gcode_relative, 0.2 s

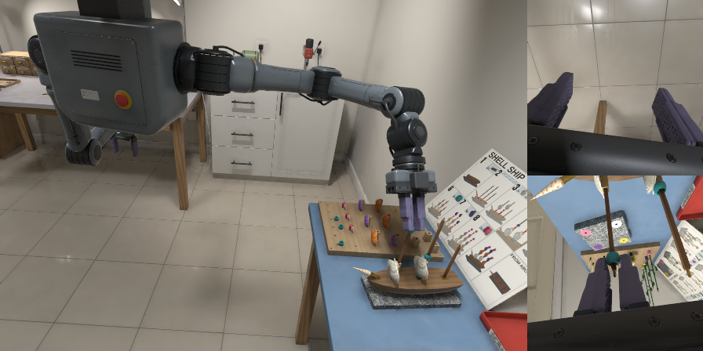R -133 -784 992, -61 -21 -77, 32 -95 0, 15. L 415 369 710, 0 0 -100, 0 100 0, 94. Base. Camera -758 -571 1430, 84 18 -51, 25 -97 6

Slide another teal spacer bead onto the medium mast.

T1 G91 G1 X0.4 Y-0.9 Z-33.2 A0.0 B0.0 C0.0 S0.2
